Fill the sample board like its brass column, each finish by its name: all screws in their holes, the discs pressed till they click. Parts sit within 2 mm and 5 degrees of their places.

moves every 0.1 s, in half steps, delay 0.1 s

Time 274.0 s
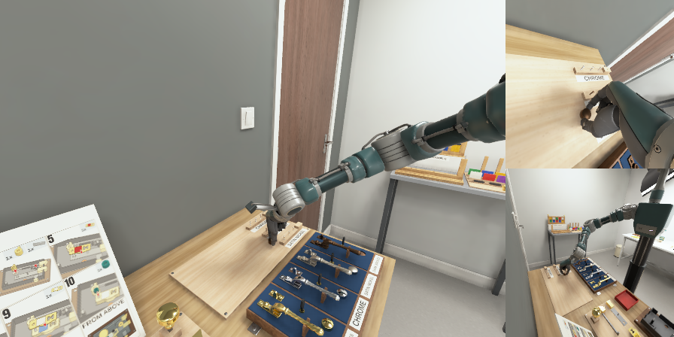C518 R517618420500600500487499599009t515530624i515564625m506544572r490540564l479539558e597535401

Rm500500497r500500497l500500497
Rm500500497
Rm500500497r500500497l500500498
R500496497m500500497l500501498
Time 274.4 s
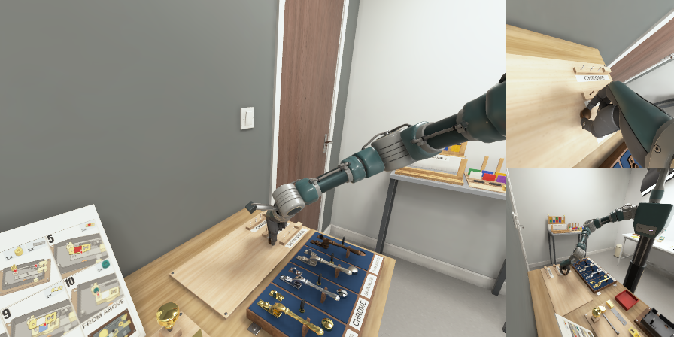C518 R517618420500600500487499599009t515530624i515564625m507544569r491540561l479539554e597535401

R500484497m500500497r499501497
R503470497
R507454496m500500497r500501498l500501498
R518442493500498500500
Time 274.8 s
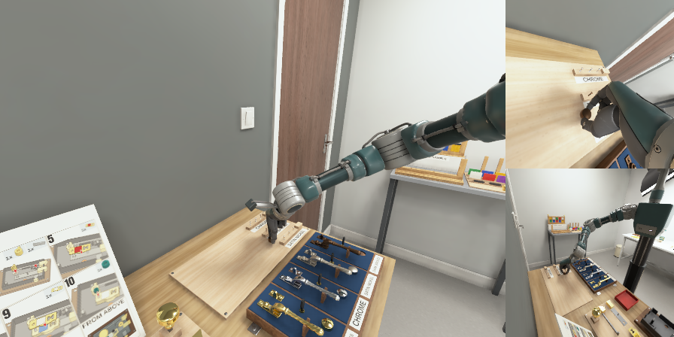C518 R517614420500600501487499599009t515530624i515564625m507544565r490541558l479540553e598533402

R541440487500494500500e547460523
R566448480500492500500i502490497m500501499r499501499l500501499
R586466476500492500500
R595484471500490500500
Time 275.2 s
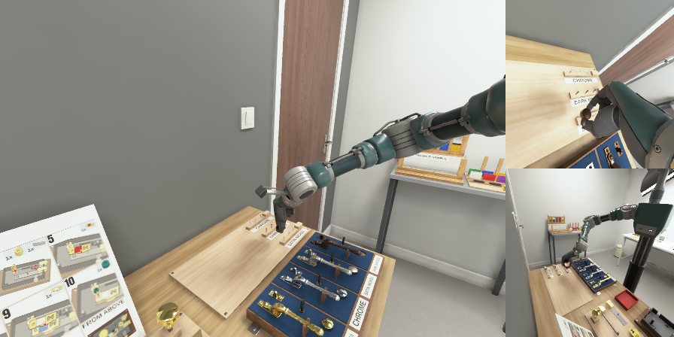C518 R527602417499600501483499599009t515530624i515564625m507545563r490542556l478541551e612524406

R600496470499488498500
R600498470499488498500
R600498470500490500500
R600500470500490500500
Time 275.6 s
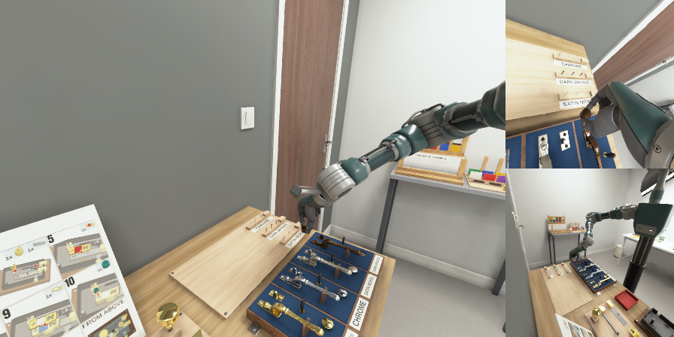C518 R548601412500600501475499597009t515530624i516564625m507545563r490542556l478542551e630516406

R600500470500488500500
R600500470500488500500
R600500470499490498500
R595504471499490498500
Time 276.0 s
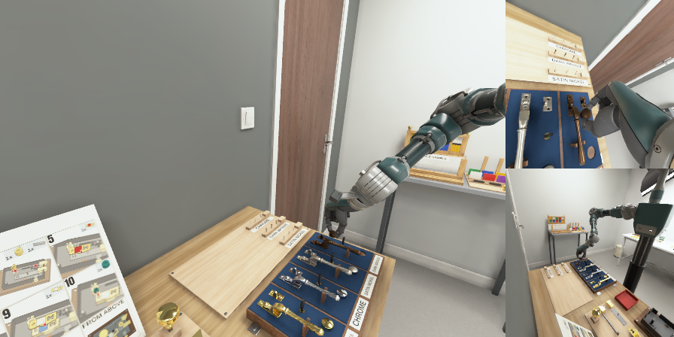C518 R569602406499600501467499594009t515530624i516564625m507545563r490542556l478542551e644505403

R581518475500490500500
R560532482
R535538489500496500500
R513538494499498498500
